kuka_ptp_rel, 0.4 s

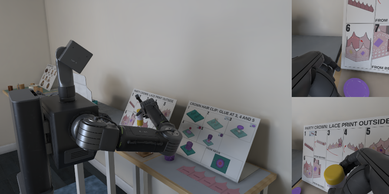R joints 72 13 -73 96 54 -45 87, 500 194 198, -23 77 -60, 96 29 0, 30, tips 13 17 104, 18 59 105, 3 60 105, -11 55 102, -23 56 92. L joints 100 108 -121 111 70 -22 62, 425 482 58, 35 -47 -81, -80 -60 0, 45, tips 13 0 104, 12 -78 105, 5 -37 62, -8 -34 56, -18 -33 50. Torso joints 654. Base. Camera -196 -997 662, 51 82 -26, 85 -53 -2

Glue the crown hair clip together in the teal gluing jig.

R: GRIP(15.0)
L: PTP_REL {A1 2.09, A2 -2.74, A3 -5.99, A4 -0.55, A5 -9.84, A6 2.83, A7 10.03}
L: GRIP(44.6)
